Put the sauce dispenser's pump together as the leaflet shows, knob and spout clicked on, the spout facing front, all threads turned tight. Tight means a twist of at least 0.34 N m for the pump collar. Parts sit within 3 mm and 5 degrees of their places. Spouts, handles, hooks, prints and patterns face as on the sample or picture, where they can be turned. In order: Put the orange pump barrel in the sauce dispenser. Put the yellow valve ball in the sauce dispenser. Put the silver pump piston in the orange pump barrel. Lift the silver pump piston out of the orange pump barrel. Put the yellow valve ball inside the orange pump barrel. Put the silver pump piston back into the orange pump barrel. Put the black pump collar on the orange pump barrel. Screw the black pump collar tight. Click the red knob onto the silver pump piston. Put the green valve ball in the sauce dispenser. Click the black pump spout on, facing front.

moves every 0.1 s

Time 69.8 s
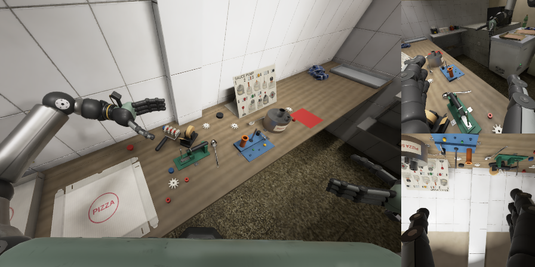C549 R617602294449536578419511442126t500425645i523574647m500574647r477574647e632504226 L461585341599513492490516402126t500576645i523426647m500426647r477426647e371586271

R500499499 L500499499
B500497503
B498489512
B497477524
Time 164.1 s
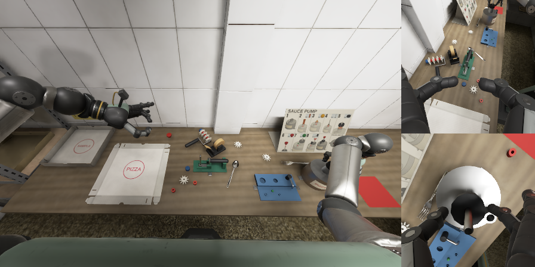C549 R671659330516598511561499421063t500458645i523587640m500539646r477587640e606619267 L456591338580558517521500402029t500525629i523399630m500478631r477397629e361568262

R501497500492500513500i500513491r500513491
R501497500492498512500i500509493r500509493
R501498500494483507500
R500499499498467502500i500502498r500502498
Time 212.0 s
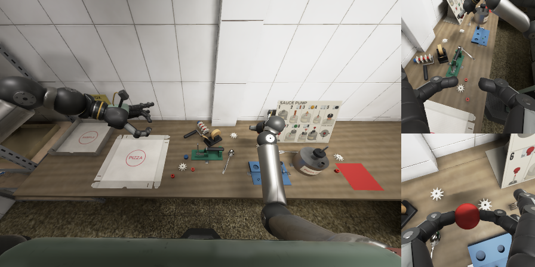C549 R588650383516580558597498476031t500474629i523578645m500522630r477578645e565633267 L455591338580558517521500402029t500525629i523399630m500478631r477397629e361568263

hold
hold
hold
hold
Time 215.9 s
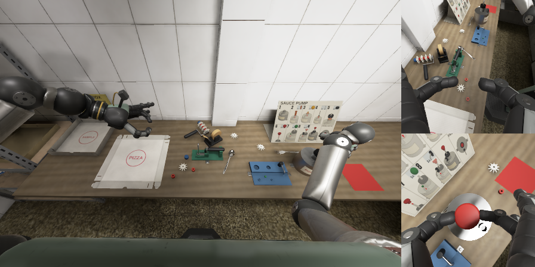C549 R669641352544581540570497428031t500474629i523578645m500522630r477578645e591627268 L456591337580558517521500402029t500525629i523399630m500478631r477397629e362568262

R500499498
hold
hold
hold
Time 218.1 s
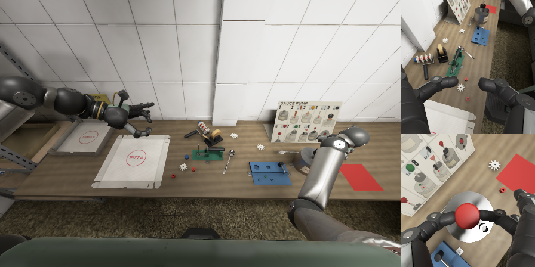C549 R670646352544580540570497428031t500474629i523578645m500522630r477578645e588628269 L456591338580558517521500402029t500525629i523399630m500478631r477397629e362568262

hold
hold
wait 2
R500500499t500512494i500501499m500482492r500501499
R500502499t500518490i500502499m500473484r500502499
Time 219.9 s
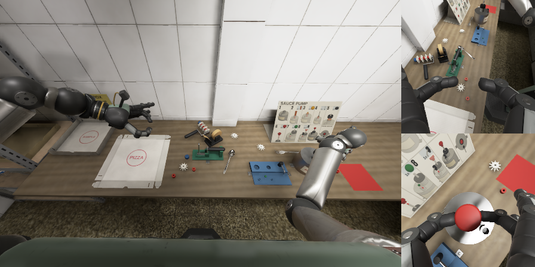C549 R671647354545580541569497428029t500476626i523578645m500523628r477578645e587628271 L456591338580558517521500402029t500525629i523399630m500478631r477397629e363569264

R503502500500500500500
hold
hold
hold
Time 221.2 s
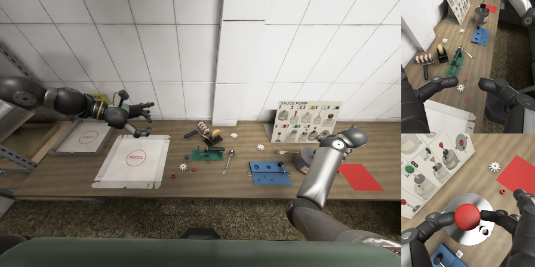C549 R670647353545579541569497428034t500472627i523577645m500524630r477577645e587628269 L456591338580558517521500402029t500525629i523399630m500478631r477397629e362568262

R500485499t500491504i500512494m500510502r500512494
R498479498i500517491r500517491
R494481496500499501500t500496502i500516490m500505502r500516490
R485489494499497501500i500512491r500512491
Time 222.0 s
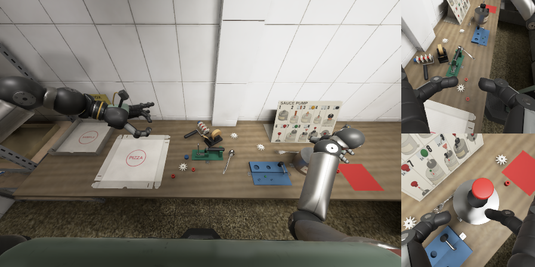C549 R654644348540581542576496435050t500465630i523600631m500533632r477602630e586632259 L456591338580558517521500402029t500525629i523399630m500478631r477397629e362568262

R456526486496490502500r500501499
R457528486497490502500i500503498r500502498
R459529486497490501500i500503497
R459530486496490501500i500502498
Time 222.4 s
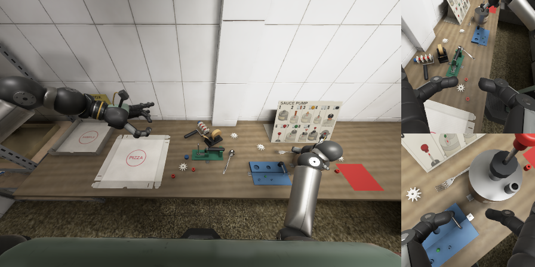C549 R635656342532584543585494447050t500465630i523601630m500533632r477601631e573638248 L456591338580558517521500402029t500525629i523399630m500478631r477397629e362568262

R459531486497490500500
R461532486498490500500
R462533487498490500500
R462533487498491501500e464499480
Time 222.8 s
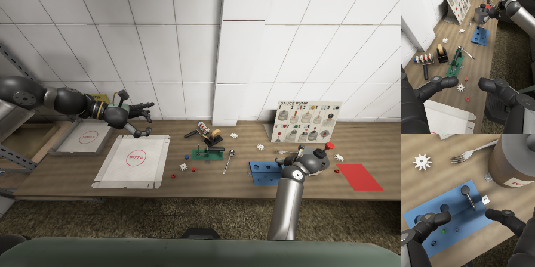C549 R617670336526586544592492461050t500465630i523603629m500533632r477601631e556640239 L456591338580558517521500402029t500525629i523399630m500478631r477397629e362568263

R463535488497491501500
R467536489496492502500e484498480
R470536490495493503500e496499480
R480531492496495502500e499499488
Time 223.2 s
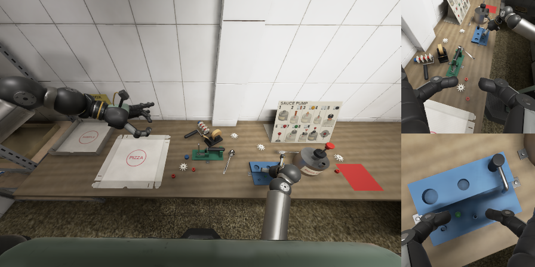C549 R602686332519589541596493473050t500465630i523603629m500533632r477601631e549639229 L456591338580558517521500402029t500525629i523399630m500478631r477397629e362569263

R490525495497496502500e498499496
R496516498 L501500499
hold
hold
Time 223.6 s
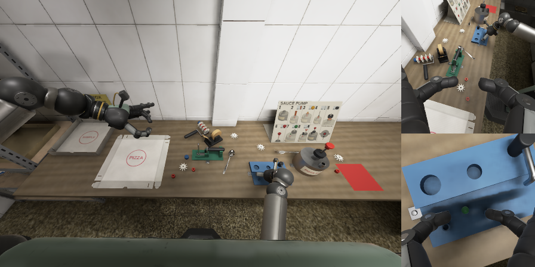C549 R598693331516591539597493477050t500465630i523603629m500533632r477601631e548639228 L456591338580558517521500402029t500525629i523399630m500478631r477397629e362569263

R501499499
hold
hold
hold
R502500499
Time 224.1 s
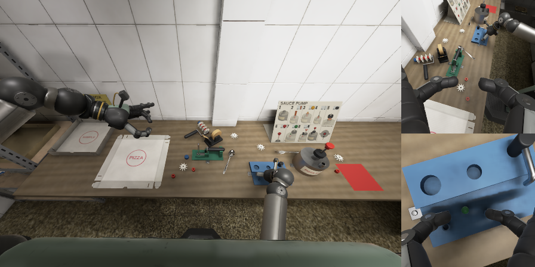C549 R598693331516590540597493477050t500465630i523603629m500533632r477601631e548639228 L456591338580558517521500402029t500525629i523399630m500478631r477397629e362569263

R503500499
hold
R501499499
hold
Rt500502499m500498499r500502498
R500501501t500505499m500495499
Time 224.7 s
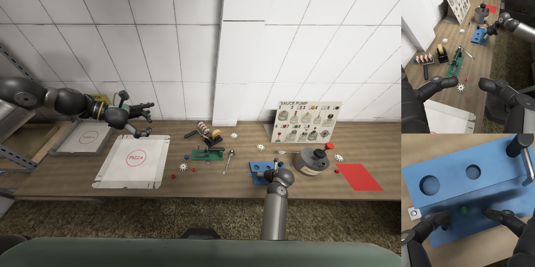C549 R599693331516590540597493476050t500465630i523603629m500533632r477601631e548639228 L456591338580558517521500402029t500525629i523399630m500478631r477397629e362569263

R499502502t500508499m500492499
R499502503500500499500t500510499m500490499
R499504502m500494499
R500505500t500503500m500498500
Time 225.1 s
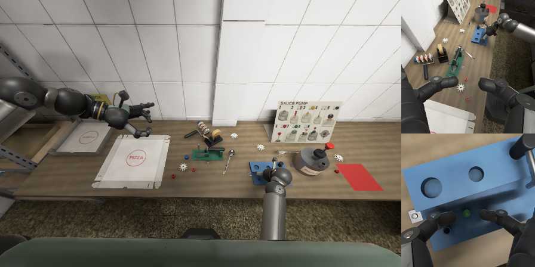C549 R598694332517590540597492477033t500473629i523603629m500524631r477600632e549639228 L456591338580558517521500402029t500525629i523399630m500478631r477397629e362569263

R501505499t500504498i500498502m500493497r500501499
R501505499501500500500t500498500i500501500m500499500r500503498
R501505499t500501500m500499500
R501506499t500503499i500499501m500493498r500502498
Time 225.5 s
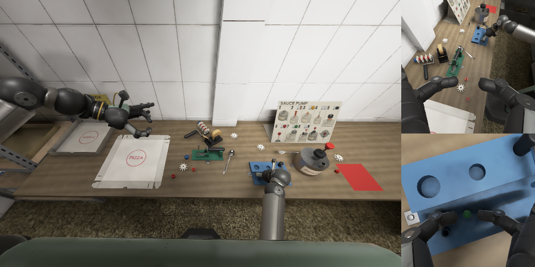C549 R598697332517590540597492477028t500475629i523603629m500521630r477601631e548639229 L456591338580558517521500402029t500525629i523399630m500478631r477397629e362569263

R501506499t500511495i500496503m500483491r500496503
R501500499t500501501i500501499m500502501r500501499
Ri500502498
Rm500510505
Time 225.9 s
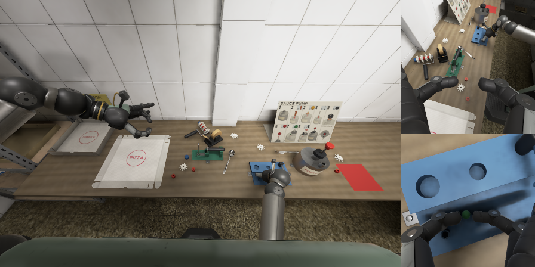C549 R598697332517590540597493477020t500480628i523602630m500517629r477602630e548639229 L456591338580558517521500402029t500525629i523399630m500478631r477397629e362569263

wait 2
Rt500498500
Rt500501500m500499500
Rt500506500m500496500
Rt500505501m500495500
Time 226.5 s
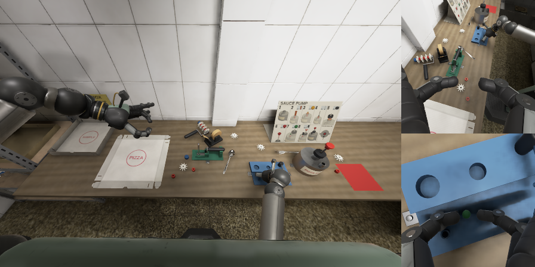C549 R598697332517590540597493477022t500480628i523603629m500520631r477602629e548639229 L456591338580558517521500402029t500525629i523399630m500478631r477397629e362569263

Rm500495500
Rt500503500m500495500
Rm500495500
Rt500503500m500495500
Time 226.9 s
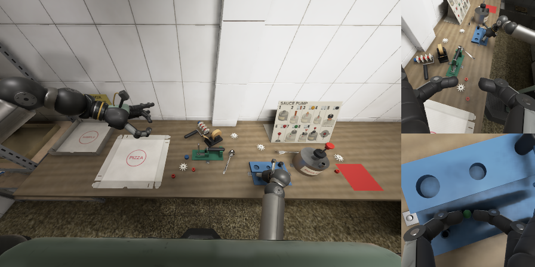C549 R598697332517590540597493476012t500484629i523603629m500513631r477602629e548639229 L456591338580558517521500402029t500525629i523399630m500478631r477397629e362569263

Rt500503500m500495500
Rt500504500m500498500
Rt500500499i500499501m500498498r500499501
R501499499t500500498i500494505m500497497r500495505
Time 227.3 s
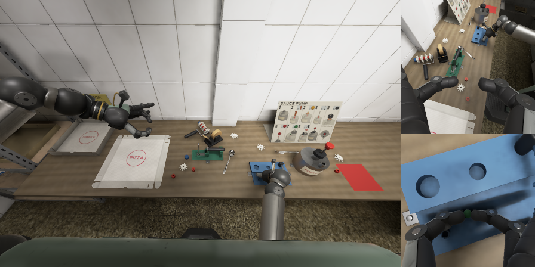C549 R598697332517590540597493476008t500486629i523602629m500511631r477602629e548639229 L456591338580558517521500402029t500525629i523399630m500478631r477397629e362569263

R503491499501501500500t500500499m500497498r500494505
R506479500502502499500t500502499i500494505m500496499r500494505
R515470500503504499500i500494504r500496503
R528465501504505498500i500495504m500497499r500496503
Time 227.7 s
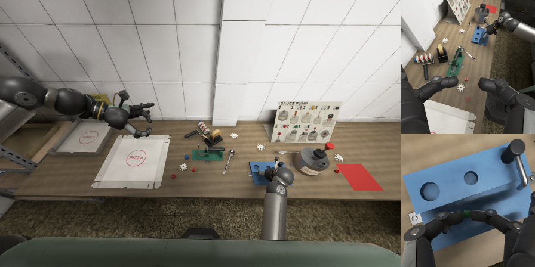C549 R600691332518589541596492474008t500485629i523596634m500510630r477596634e549639228 L456591338580558517521500402029t500525629i523399630m500478631r477397629e362569262

R539466502504507498500
R545469503503508498500i500498502r500497502
R548473503502509498500
R550476503502509498500i500501499r500498501
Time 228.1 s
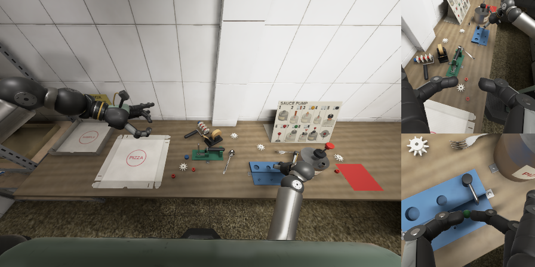C549 R620676334527586543592491462008t500485629i523592638m500510630r477592637e556640235 L456591338580558517521500402029t500525629i523399630m500478631r477397629e362569263

R551478503501509499500i500503497
R551479502500510500500
R552481502499510501500i500499501
R552483503498509502500
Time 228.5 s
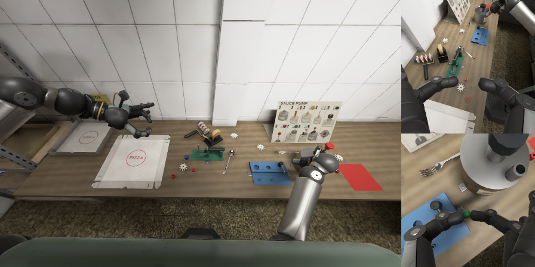C549 R639668335532586540586490450008t500485629i523594636m500510630r477591638e568639247 L456591338580558517521500402029t500525629i523399630m500478631r477397629e362569262

R553485504498508503500
R553488503497508504500i500500499
R544493502497506503500i500502498
R534498501498504502500i500501499
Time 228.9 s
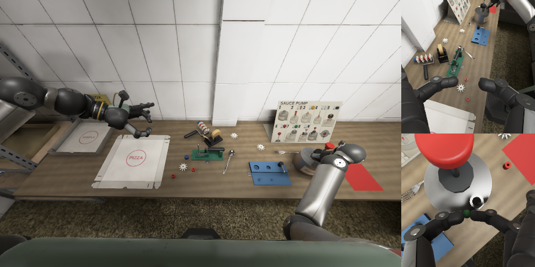C549 R664663337532589531580492440008t500485629i523592637m500510630r477591638e583633259 L456591338580558517521500402029t500525629i523399630m500478631r477397629e362569262

R520505500499503502500i500498501
R508510500
R501509499
hold
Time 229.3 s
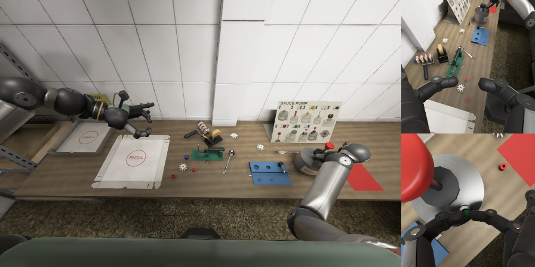C549 R669666338531590530578493438008t500485629i523591638m500510630r477591638e586631262 L456591338580558517521500402029t500525629i523399630m500478631r477397629e362568262

hold
hold
hold
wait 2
R499499499
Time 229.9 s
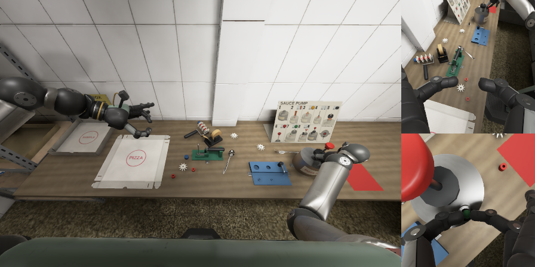C549 R669666338532590530578493438008t500485629i523590638m500510630r477591638e586631262 L456591338580558517521500402029t500525629i523399630m500478631r477397629e362568262

hold
hold
R499499498
R498499497
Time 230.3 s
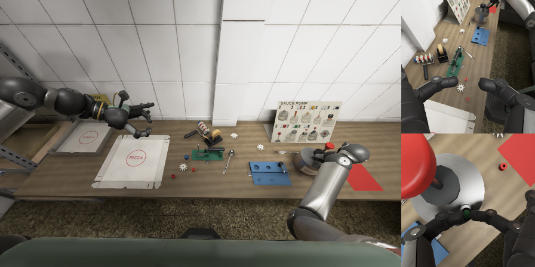C549 R669666337532590530578493438008t500485629i523590638m500510630r477591638e586631262 L456591338580558517521500402029t500525629i523399630m500478631r477397629e362569262

hold
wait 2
R500499499t500501499m500499499
Rt500500499m500499500
R500498499t500499500m500501500
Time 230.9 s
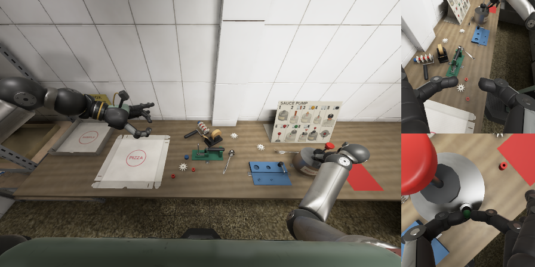C549 R669666337532590530578493438008t500485629i523590638m500511631r477591638e586631262 L456591338580558517521500402029t500525629i523399630m500478631r477397629e362569262

R500497499t500499500
R500497499t500499500m500501500
R501497499t500498500m500502500
Rt500495500i500501500m500505500r500501500
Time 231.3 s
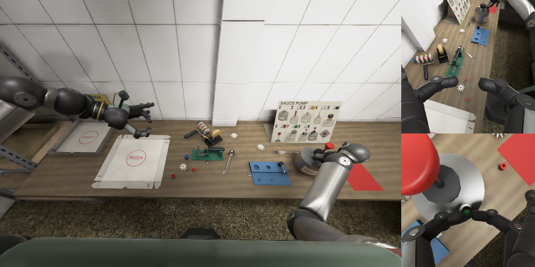C549 R669665337532590530578493438011t500483628i523590638m500512631r477591638e586631262 L456591338580558517521500402029t500525629i523399630m500478631r477397629e362569262

Rt500494501i500506496m500507500r500506496
Rt500496501i500508494m500506500r500508494
Rt500498500i500508493r500508494
Ri500506495r500506495
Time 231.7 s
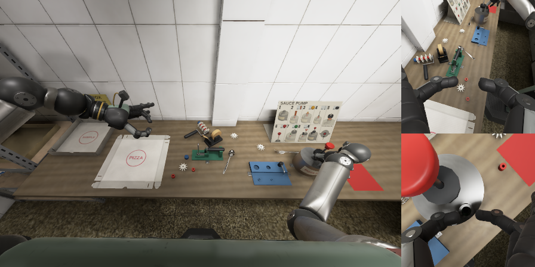C549 R669665337532590530578493438022t500479629i523598633m500519631r477599633e586631262 L456591338580558517521500402029t500525629i523399630m500478631r477397629e362569262

Ri500504497
Rr500502498
R498497499t500498501i500501499m500503500
R494492500501500499500t500494501m500506500
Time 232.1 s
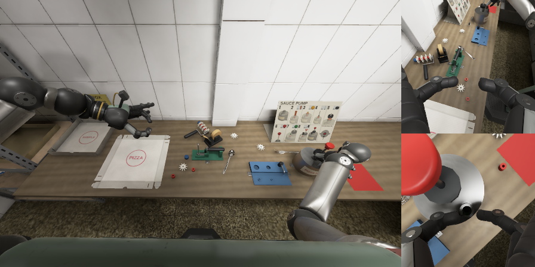C549 R668664337532590530578493438025t500478629i523602630m500521631r477602629e586631261 L456591338580558517521500402029t500525629i523399630m500478631r477397629e362569262

R486493502503500497500t500492501i500501499m500508500
R476499505504501497500t500493500
R467506507504501497500e484510482
R461511509504501497500
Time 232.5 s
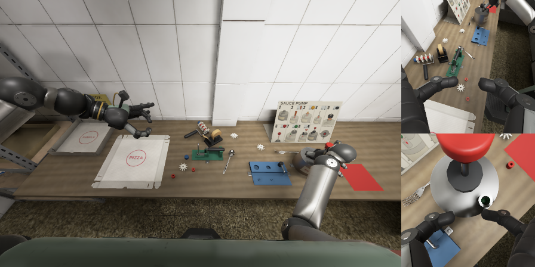C549 R659664340536587534577493437038t500471629i523603629m500527631r477602629e581635256 L456591338580558517521500402029t500525629i523399630m500478631r477397629e362568262

R458516510504502498500t500499500
R458519511503502500500
R459522511502502501500
R460523510502501500500
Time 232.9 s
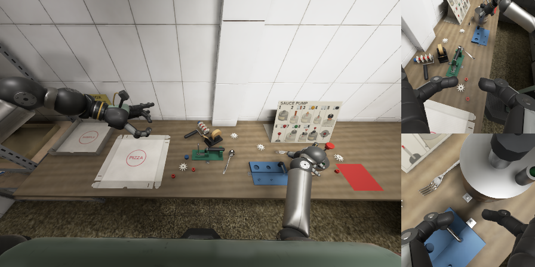C549 R641672345538585536575494434040t500470629i523603629m500528631r477602629e574638249 L456591338580558517521500402029t500525629i523399630m500478631r477397629e362569262

R464524509503501499500
R469524507503501499500e487502494
R479521504502501500500e490501496
R490518501
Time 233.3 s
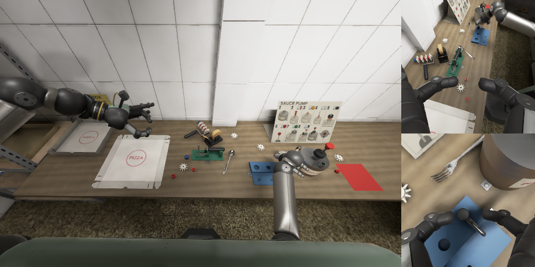C549 R627683348540583538574496433040t500470629i523603629m500528631r477602629e569639246 L456591338580558517521500402029t500525629i523399630m500478631r477397629e362569262

R497513500501500500500
R500505500
hold
hold
R501506501
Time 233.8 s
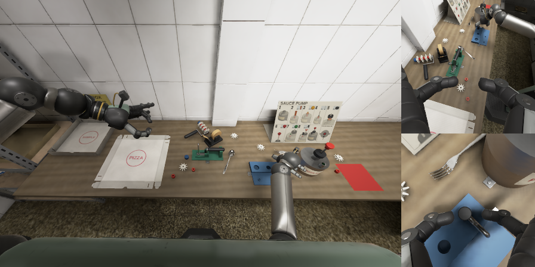C549 R626686348540583539574496433040t500470629i523603629m500528631r477602629e567639246 L456591338580558517521500402029t500525629i523399630m500478631r477397629e362569262

R500512503
R500515502
R501515500
R501509499
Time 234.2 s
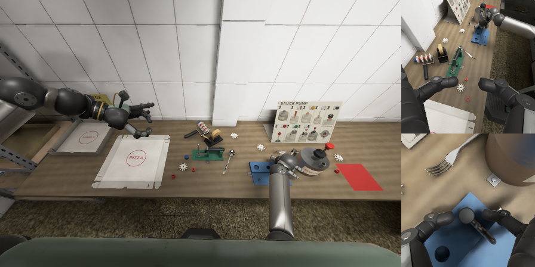C549 R626692349540583539574496433040t500470629i523603629m500528631r477602629e565639247 L456592338580558517521500402029t500525629i523399630m500478631r477397629e362569262

hold
hold
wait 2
Rt500505500m500496500
Rt500506500m500495500
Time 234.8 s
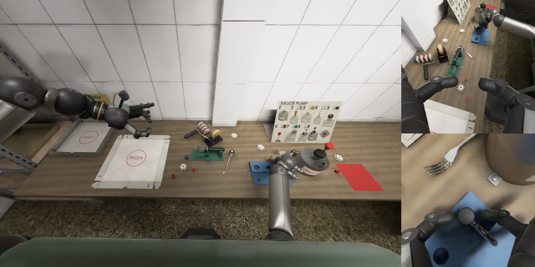C549 R626693350540583539574496433038t500471629i523603629m500527631r477602629e565639247 L456591338580558517521500402029t500525629i523399630m500478631r477397629e362569262

Rm500495500
Rm500495500
Rt500502500m500495500
Rt500502500m500495500
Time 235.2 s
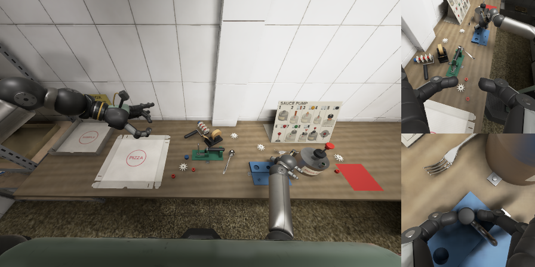C549 R626693350540583539574496433027t500476629i523603629m500521631r477602629e565639247 L456591338580558517521500402029t500525629i523399630m500478631r477397629e362569262

Rt500503500m500495500
Rt500504500m500495500
Rt500504500m500495500
Rt500501499m500497499
Rt500503498i500496503m500493496r500496503
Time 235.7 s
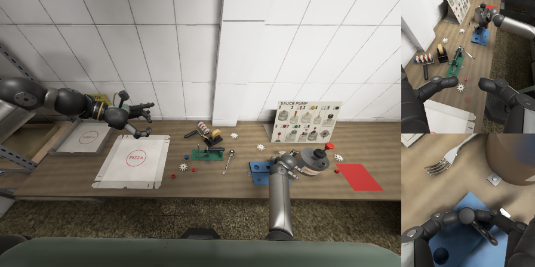C549 R626693350540583539574496433020t500478630i523603629m500516632r477602629e565639247 L456591338580558517521500402029t500525629i523399630m500478631r477397629e362569262

Rt500506496i500494505m500489493r500494505
R501495499t500507496i500494505m500488493r500494505
R501485499t500508496i500494505m500487494r500494505
R505475498i500494505r500494505
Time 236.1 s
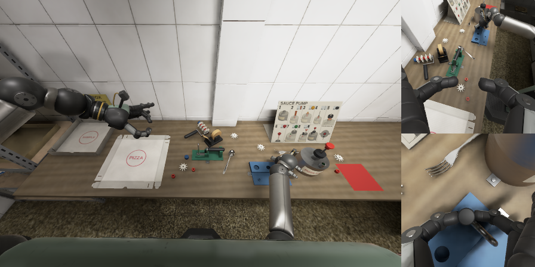C549 R626691349540583539574496433018t500479628i523597633m500515630r477597634e565639247 L456591338580558517521500402029t500525629i523399630m500478631r477397629e362569262

R513468496i500493505r500493505
R523465493i500493504r500493504
R531465491i500493504r500493504
R536467490i500493504r500493504
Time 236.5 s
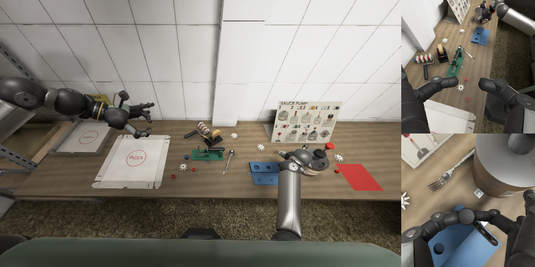C549 R635676347540583539574496433018t500479629i523588640m500515630r477587640e571638247 L456591338580558517521500402029t500525629i523399630m500478631r477397629e362569262

R538470489i500493504r500493504
R540472489i500493504r500494503
R541473488i500494503
R541477488r500497501
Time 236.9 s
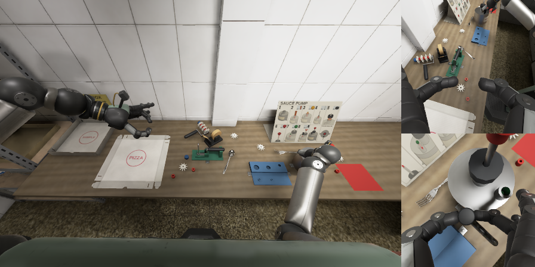C549 R652663343539583539574496433018t500479629i523580644m500515631r477580644e575637253 L456591338580558517521500402029t500525629i523399630m500478631r477397629e362569262

R541480488
R536486489500499500500
R528493491
R518501494
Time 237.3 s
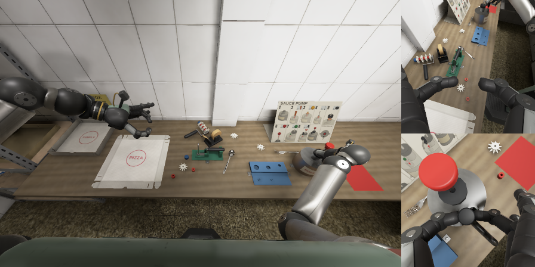C549 R667658339539583540575497434018t500479629i523578645m500515631r477578645e579634260 L456591338580558517521500402029t500525629i523399630m500478631r477397629e362569262

R509507497
R503508498
R500504499
hold
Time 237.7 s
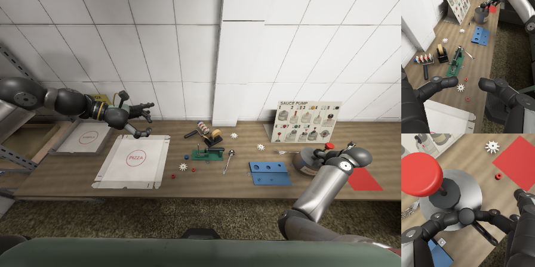C549 R670660338539583540575496434018t500479629i523578645m500515631r477578645e579633262 L456591338580558517521500402029t500525629i523399630m500478631r477397629e362569262

hold
hold
R500500498500501500500
R500501498500502500500
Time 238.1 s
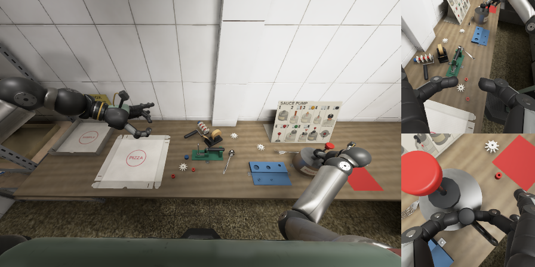C549 R670661338540583539574496433018t500479629i523578645m500515631r477578645e579633261 L456591338580558517521500402029t500525629i523399630m500478631r477397629e362569262

R500502499
R500504499500501500500e502501496
R500505499
R500505498
